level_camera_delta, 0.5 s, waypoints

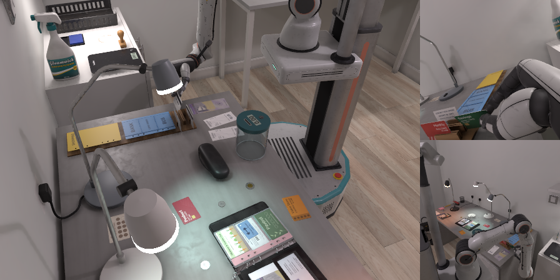R -137 762 1156, 6 40 -91, -94 -28 -19, 0, tips 22 58 176, 23 78 177, 9 63 91, -14 61 81, -31 59 73. Base. Camera 809, 0 66 75, 100 1 0

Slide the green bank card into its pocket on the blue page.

R513477489500500500500t500501500i500499501m500499507r500498505l501499504 B500500500
